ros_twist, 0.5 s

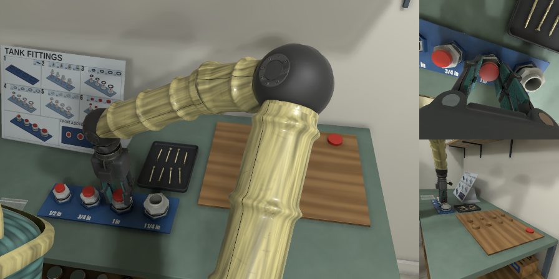R 597 79 64, 0 0 -100, -1 -100 0, 36. Base. Camera -39 -262 869, 73 11 -67, 14 -99 -1

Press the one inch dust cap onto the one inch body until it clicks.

twist: {linear: {x: 0.002, y: 0.000, z: -0.018}, angular: {x: 0.00, y: 0.00, z: 0.00}}
gripper: {position: 0.027}
cmd_vel: {linear: {x: 0.000, y: 0.000}, angular: {z: 0.000}}
